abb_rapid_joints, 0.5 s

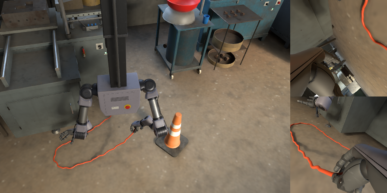R joints -51 10 100 -115 44 100, 64 -122 240, -19 20 -96, 68 73 1, 5, tips 20 43 121, 22 65 126, 5 62 126, -9 24 95, -24 28 91. L joints -30 16 92 126 100 -151, 33 484 257, -82 56 -15, -57 -80 19, 96, tips 15 12 123, 26 -105 124, 5 -106 125, -16 -106 122, -40 -102 103. Torso joints 23. Base. Camera -1138 45 2003, 67 -14 -72, -16 -99 4
T_ROB_R: MoveAbsJ [-51.1,10.4,99.9,-114.7,44.5,100.2], vmax, fine, tool0;
T_ROB_R: g_MoveTo 5.4;
T_ROB_R: Set_thumb [20.0,42.7,121.0];
T_ROB_R: Set_index [22.0,64.5,126.3];
T_ROB_R: Set_middle [5.0,61.7,125.6];
T_ROB_R: Set_ring [-9.2,24.1,95.1];
T_ROB_R: Set_little [-24.5,28.2,90.9];
T_ROB_L: MoveAbsJ [-29.9,15.5,91.9,126.3,99.8,-151.5], vmax, fine, tool0;
T_ROB_L: g_MoveTo 96.0;
T_ROB_L: Set_thumb [15.0,12.0,123.1];
T_ROB_L: Set_index [25.9,-105.4,124.4];
T_ROB_L: Set_middle [5.0,-106.2,125.3];
T_ROB_L: Set_ring [-16.1,-106.3,121.7];
T_ROB_L: Set_little [-39.7,-102.0,103.2];
Set_torso [23.2];
Set_base [0.0,0.0,0.0];

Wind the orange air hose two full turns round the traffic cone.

T_ROB_R: MoveAbsJ [-50.8,10.2,99.9,-115.1,44.6,100.4], vmax, fine, tool0;
T_ROB_R: g_MoveTo 0.0;
T_ROB_R: Set_thumb [20.8,49.4,119.1];
T_ROB_R: Set_index [21.2,59.5,125.0];
T_ROB_R: Set_middle [5.0,50.3,119.7];
T_ROB_R: Set_ring [-9.2,22.6,86.0];
T_ROB_R: Set_little [-24.1,24.9,82.7];
T_ROB_L: MoveAbsJ [-29.7,15.7,91.9,126.5,99.9,-151.5], vmax, fine, tool0;
Set_base [-107.2,-8.1,-17.2];
